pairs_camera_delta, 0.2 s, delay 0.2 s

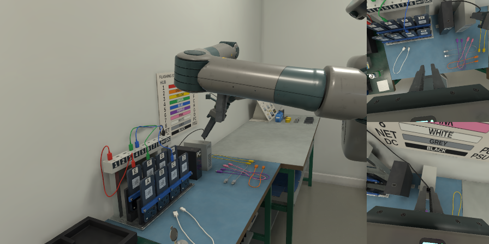R 114 69 1428, -41 80 44, 49 -21 84, 10. L 146 -15 1069, -7 96 28, 49 -21 84, 21. Base. Camera 566, -5 -98 -21

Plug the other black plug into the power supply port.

R: position x=-8 y=+10 z=+7 rotation rx=+0.0 ry=+0.0 rz=+0.1 grip=-9 | L: position x=+0 y=+0 z=+0 | base forward=+0 left=+0 turn_left=+0.0
